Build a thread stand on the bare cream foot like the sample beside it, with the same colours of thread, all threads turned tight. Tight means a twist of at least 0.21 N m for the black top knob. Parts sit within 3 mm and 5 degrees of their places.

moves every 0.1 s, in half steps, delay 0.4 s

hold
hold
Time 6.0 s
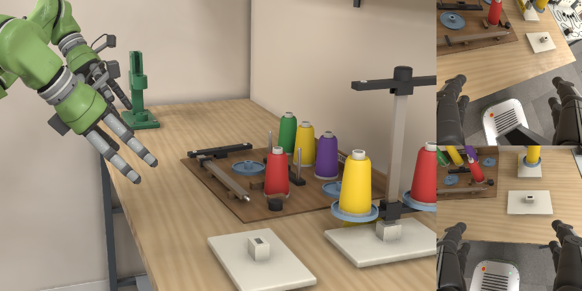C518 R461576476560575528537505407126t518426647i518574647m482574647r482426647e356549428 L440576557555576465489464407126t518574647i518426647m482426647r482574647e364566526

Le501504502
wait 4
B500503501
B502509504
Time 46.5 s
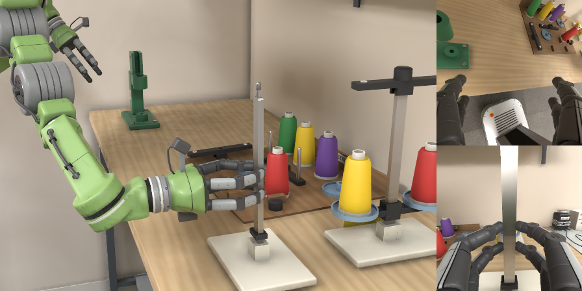C518 R513588474596497527527500404015t518485646i518516646m482515646r482485646e415557516 L406576662562576479512465407126t518574647i518426647m482426647r482574647e340567614

R496502501
R496506501
hold
hold
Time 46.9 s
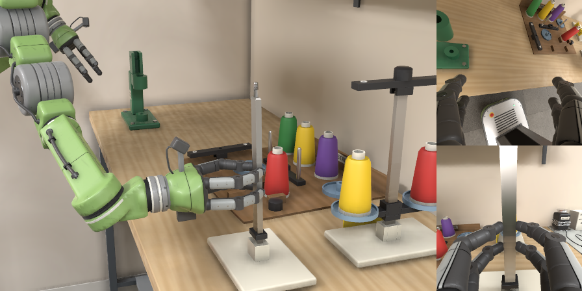C518 R512588475596497527527499404014t518485646i518516646m482515647r482485646e415557517 L406576662562576479512465407126t518574647i518426647m482426647r482574647e340567614

R497502502
R497500502
hold
hold
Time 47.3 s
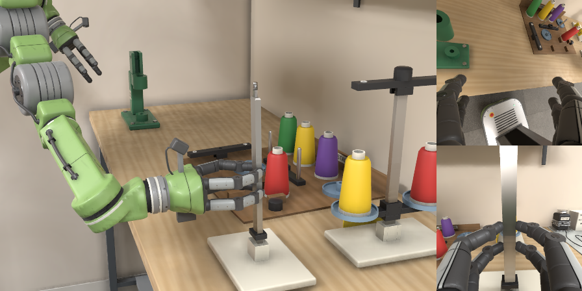C518 R512588475596496527527499404014t518485646i518516646m482515647r482485646e415557516 L406576662562576479512464407126t518574647i518426647m482426647r482574647e340566614

R498498501500500500500
hold
hold
hold
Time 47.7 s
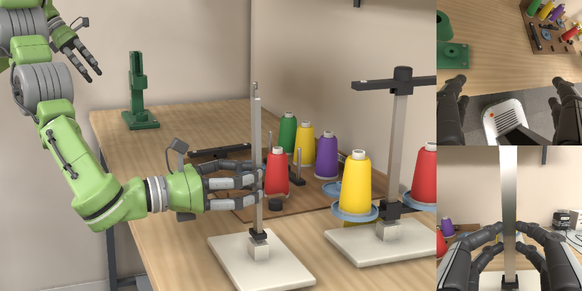C518 R512588475596496527527499404014t518485646i518516646m482515647r482485646e415557517 L406576662562576479512465407126t518574647i518426647m482426647r482574647e340567614

R498498501500500500500
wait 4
R497500502t500507498i500489496m500488496r500511496
R496502501t500501500i500499500m500499500r500501500
R496502501t500499500i500501500m500501500r500499500
Rt500499500i500501500m500501500r500499500
Rt500498499i500502499m500502499r500498499
R494500499t500498499m500502499r500498499
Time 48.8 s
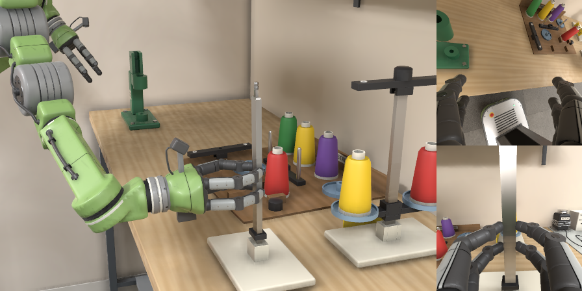C518 R512588475596496527527499404015t518485647i518516646m482515647r482485646e415557516 L406576662562576479512465407126t518574647i518426647m482426647r482574647e340567614

R476500495t500492500i500508500m500508500r500492500
R457498492498500501500t500487500i500513500m500512500r500487500
R449498495492498503500i500511500m500511500
R451498501485492506500i500507500r500493500
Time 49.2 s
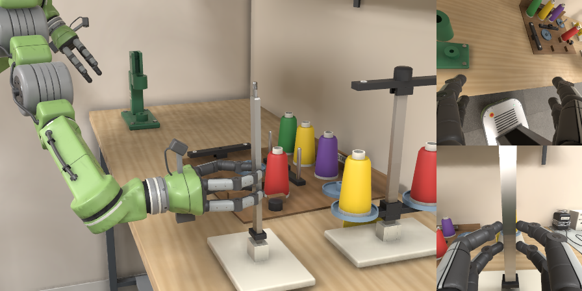C518 R512589475596496527527499404019t518483647i518518647m482518647r482483646e415557516 L406576662562576479512465407126t518574647i518426647m482426647r482574647e340567614

R458496523471484508500
R467494551461478511500
R483492579449472512500
R499490597442466512500
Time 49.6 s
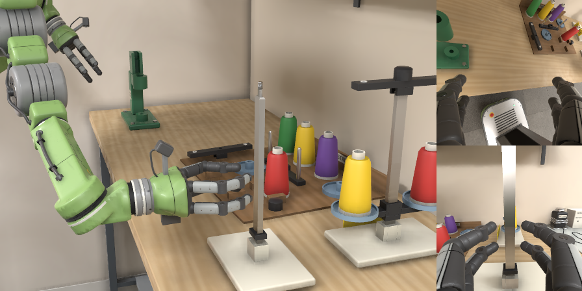C518 R505589473596498527527498404041t518472647i518528646m482528647r482472646e411558518 L406576662562576479512465407126t518574647i518426647m482426647r482574647e340567614

R519492605438462510500
R539494602437460506500
R555496596438460500500
R563496590439458497500
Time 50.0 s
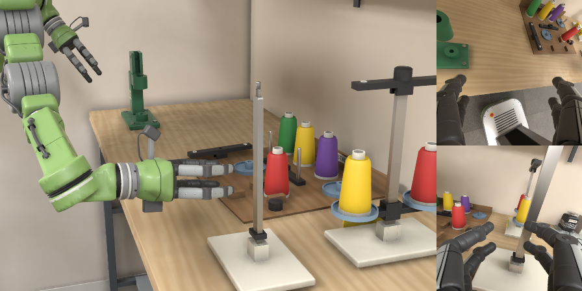C518 R498589483591514539542475413045t518469646i518531646m482531646r482470646e407557524 L406576662562576480512465407126t518574647i518426647m482426647r482574647e340567614

R565494586439458494500
R562490586441458493500
R554488585441458490500
R546486585442456488500
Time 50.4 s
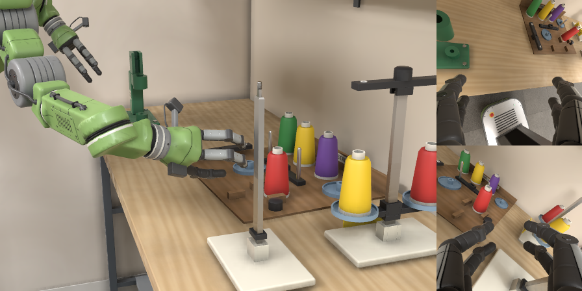C518 R504589504577539550563444446045t518469646i518531646m482531646r482470646e408557532 L406576662562576479512465407126t518574647i518426647m482426647r482574647e340567614

R535484583444454484500
R525482583446454483500
R515484583446454483500
R508488583447454481500
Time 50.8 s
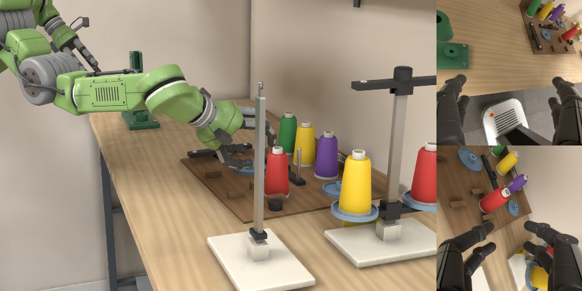C518 R517588522564559550569428497045t518469646i518531646m482531646r482470646e414556535 L406576662562576479512465407126t518574647i518426647m482426647r482574647e340567614

R502494585448452479500
R502502588449452477500
R502514588451452476500
R504528588452452475500
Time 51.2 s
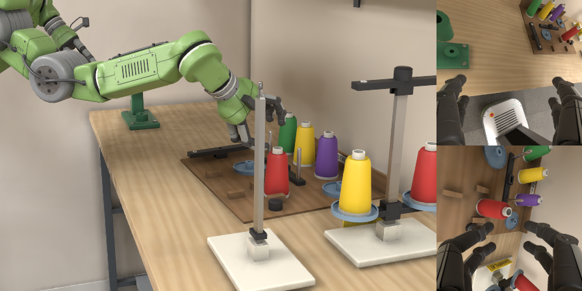C518 R523585540555571543553430548045t518469646i518531646m482531646r482470646e418556539 L406576662562576479512465407126t518574647i518426647m482426647r482574647e340567614

R509546587454454474500
R514558584456454473500
R519568578458456473500
R522572568462460475500
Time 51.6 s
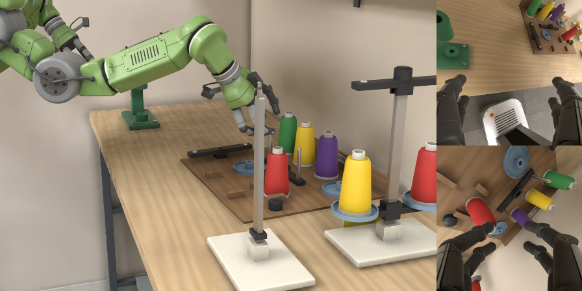C518 R524586558554577534519450585045t518469646i518531646m482531646r482470646e417558545 L406576662562576479512465407126t518574647i518426647m482426647r482574647e340567614

R523562550470468479500
R521546529479478485500
R514524512490490493500
R504508502
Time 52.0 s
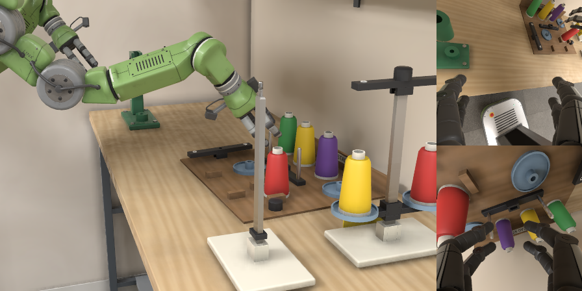C518 R528598575558577527480481596045t518469646i518531646m482531646r482470646e416563550 L406576662562576479512465407126t518574647i518426647m482426647r482574647e340567614

hold
hold
hold
hold
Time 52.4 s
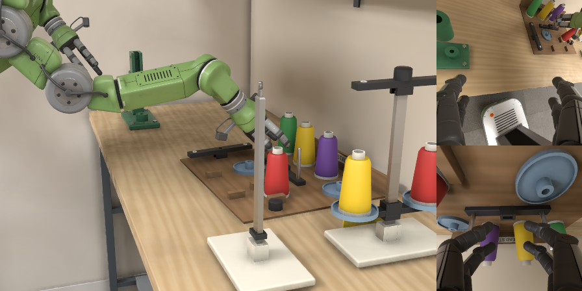C518 R532608583562575525463501593045t518469646i518531646m482531646r482470646e418565552 L406576662562576479512464407126t518574647i518426647m482426647r482574647e340567614

R498500497
R499500496
hold
hold
